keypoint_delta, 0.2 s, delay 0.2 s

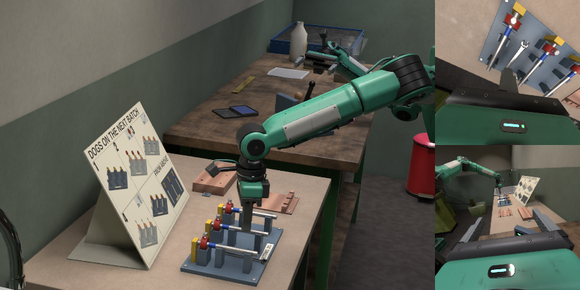R 363 516 2363, -39 7 -92, -92 -7 39, 110. L 108 705 1468, 0 100 0, -6 0 100, 0. Base. Camera 812, 2 33 94, 100 -6 0

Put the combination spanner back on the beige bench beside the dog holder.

R500500500501500501501500501 L503501503501500518500500480 B500500500
